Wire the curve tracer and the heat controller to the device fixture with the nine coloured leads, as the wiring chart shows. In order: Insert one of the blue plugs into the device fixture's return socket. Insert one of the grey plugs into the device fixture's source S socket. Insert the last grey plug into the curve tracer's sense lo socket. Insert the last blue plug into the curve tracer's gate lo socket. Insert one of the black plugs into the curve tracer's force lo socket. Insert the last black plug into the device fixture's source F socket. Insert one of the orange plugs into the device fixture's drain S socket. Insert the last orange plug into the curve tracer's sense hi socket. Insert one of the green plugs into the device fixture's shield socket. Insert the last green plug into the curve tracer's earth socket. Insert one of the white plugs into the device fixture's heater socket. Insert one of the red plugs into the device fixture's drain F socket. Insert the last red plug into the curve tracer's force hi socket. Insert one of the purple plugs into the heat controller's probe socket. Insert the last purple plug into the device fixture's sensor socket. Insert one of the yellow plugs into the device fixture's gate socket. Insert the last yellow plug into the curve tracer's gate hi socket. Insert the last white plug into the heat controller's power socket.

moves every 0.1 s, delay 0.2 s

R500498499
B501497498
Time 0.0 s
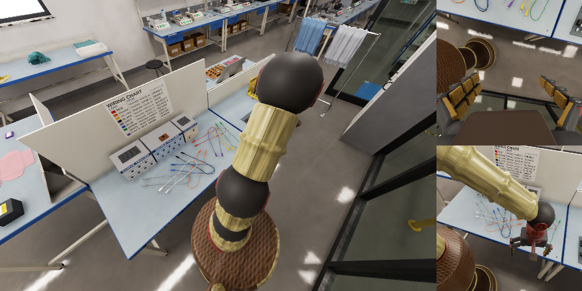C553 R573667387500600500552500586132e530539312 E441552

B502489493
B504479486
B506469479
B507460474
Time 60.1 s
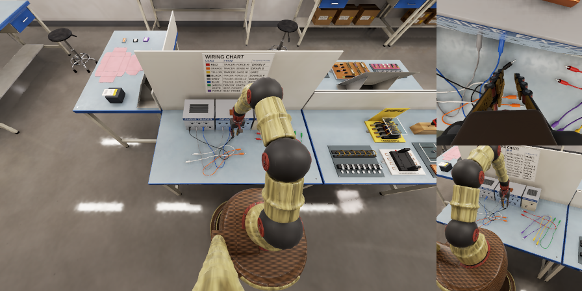C564 R531751398500600500599500517026e537594339 E500563

R498497499500539500500
R499497500501539500500
R499498500501535501500
R498498499500529501500
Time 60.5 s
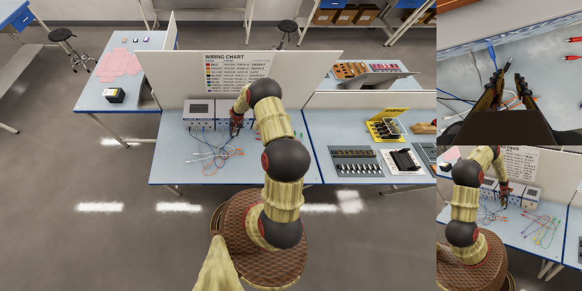C564 R530750398500600500594500466026e536594339 E500563

R496498499500518500500
R493499500500508500500
hold
R498499500
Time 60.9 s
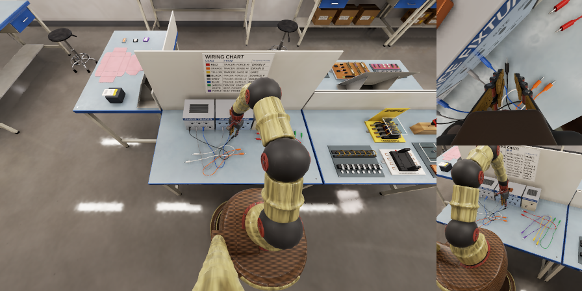C564 R528750398500600500576500435026e535594339 E500563

hold
hold
R506501495500500500495
R509506491
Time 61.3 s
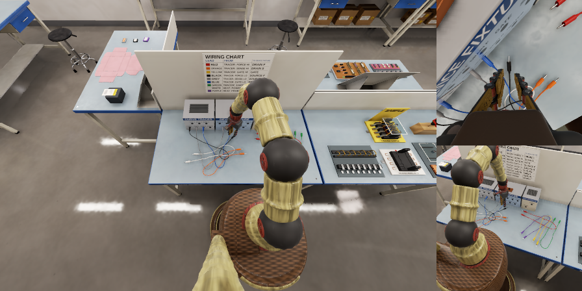C564 R527751398500600500575500434026e535594339 E500563

R508514492
R504519496
R502519498
R501514500
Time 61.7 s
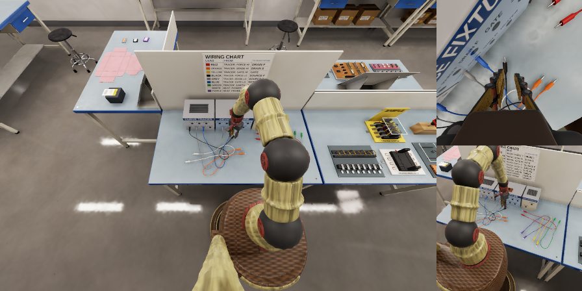C564 R529755396500600500575500434021e536598341 E500563

R498506501
R495500503
R494497504
R496499503
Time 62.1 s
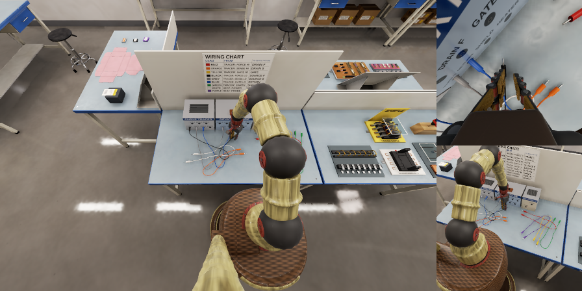C564 R529761397500600500575500434021e535602342 E500563

R498504502
R500509500
R501510499
R501508499
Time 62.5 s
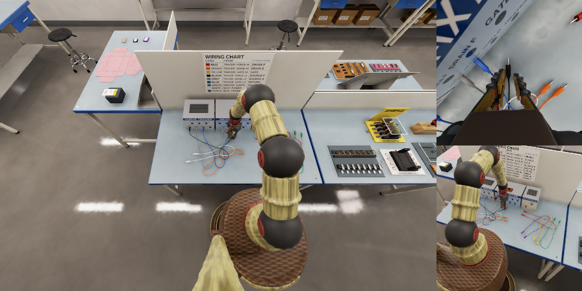C564 R527762398500600500575500434021e534605343 E500563

R501504499
hold
R501501499500500500490
R501501499500500500490
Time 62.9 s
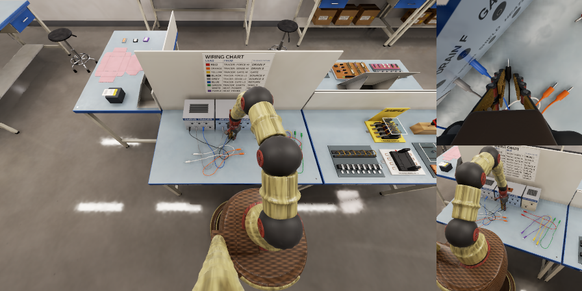C564 R527765399500600500575500434021e534607344 E500563

R501501499500500500490
hold
R501500498500500500482
R501500498
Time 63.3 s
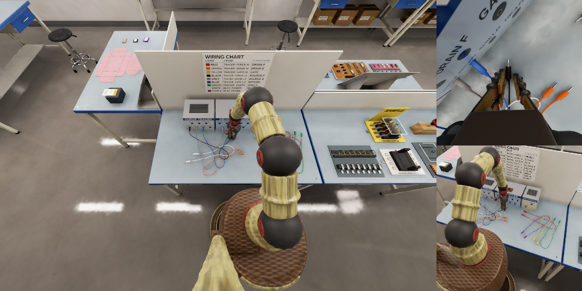C564 R527765399500600500575500434014e534607344 E500563

hold
hold
hold
hold
